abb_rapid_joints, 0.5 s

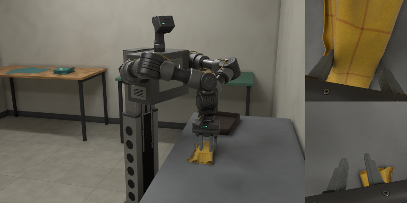R joints 108 35 -121 94 -69 14 34, 559 -306 931, 1 0 -100, -91 -41 -1, 30. L joints 93 -16 -114 84 -65 6 125, 428 -90 825, -1 0 -100, 91 41 -1, 71. Torso joints 713. Base. Camera 1252 -1425 1487, -64 72 -26, 75 66 -2
T_ROB_R: MoveAbsJ [108.5,34.6,-120.6,93.7,-69.0,13.7,33.6], vmax, fine, tool0;
T_ROB_R: g_MoveTo 30.1;
T_ROB_L: MoveAbsJ [92.6,-16.0,-113.9,84.2,-65.3,5.6,125.2], vmax, fine, tool0;
T_ROB_L: g_MoveTo 70.6;
Set_torso [713.1];
Set_base [0.0,0.0,0.0];

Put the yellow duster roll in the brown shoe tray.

T_ROB_R: MoveAbsJ [108.4,34.5,-120.7,93.4,-69.0,13.8,33.4], vmax, fine, tool0;
T_ROB_L: MoveAbsJ [92.8,-16.9,-114.0,84.3,-65.8,5.1,125.8], vmax, fine, tool0;
T_ROB_L: g_MoveTo 63.4;
Set_base [0.2,0.0,0.0];
